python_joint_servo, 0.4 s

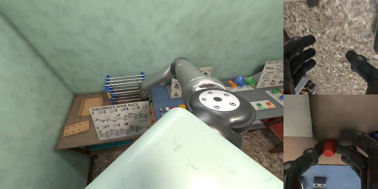R joints 70 51 -119 86 -53 -14 152, 422 -399 804, -7 -14 -99, 90 -44 0, 15, tips 0 -20 146, 23 25 147, 0 13 144, -23 25 147. L joints -7 12 -123 26 -12 -21 -107, -193 315 524, -32 25 -91, 50 -77 -39, 50, tips 0 34 145, 23 -33 147, 0 -33 147, -23 -33 147. Torso joints 895. Base. Head -41 52. Camera 109 -51 1615, 47 -41 -78, -66 -75 0
right.servo_j([1.217, 0.883, -2.071, 1.499, -0.919, -0.246, 2.655])
right.gripper.move(0.015)
right.move_thumb(0.000, -0.020, 0.146)
right.move_index(0.023, 0.025, 0.147)
right.move_middle(0.000, 0.013, 0.144)
right.move_ring(-0.023, 0.025, 0.147)
left.servo_j([-0.126, 0.211, -2.152, 0.456, -0.216, -0.375, -1.876])
left.gripper.move(0.050)
left.move_thumb(0.000, 0.034, 0.145)
left.move_index(0.023, -0.033, 0.147)
left.move_middle(0.000, -0.033, 0.147)
left.move_ring(-0.023, -0.033, 0.147)
torso.move(0.895)
base.move(0.000, 0.000, 0.000)
head.move(-0.722, 0.901)

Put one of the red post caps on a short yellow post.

right.servo_j([1.228, 0.889, -2.066, 1.515, -0.934, -0.248, 2.661])
right.gripper.move(0.000)
right.move_thumb(0.000, 0.001, 0.136)
right.move_index(0.023, 0.024, 0.147)
right.move_middle(0.000, -0.005, 0.136)
left.move_thumb(0.000, 0.035, 0.145)
head.move(-0.721, 0.900)
